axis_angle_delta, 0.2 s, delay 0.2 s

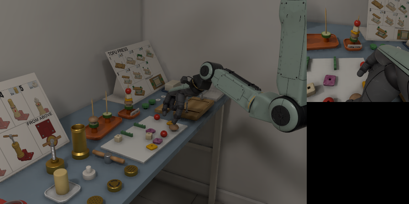R 493 -151 75, 22 29 -93, 80 -59 0, 40, tips 20 15 149, 20 97 150, 8 53 90, -13 48 80. Camera 38 876 577, 43 -83 -36, -89 -46 0

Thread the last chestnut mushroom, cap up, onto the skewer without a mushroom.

position: -2.4 -1.3 -0.2; rotation: -0.16 0.66 0.73 0.6; thumb: 0.0 0.0 0.0; index: 0.0 0.0 0.0; middle: 0.0 0.0 0.0; ring: 0.0 0.0 0.0
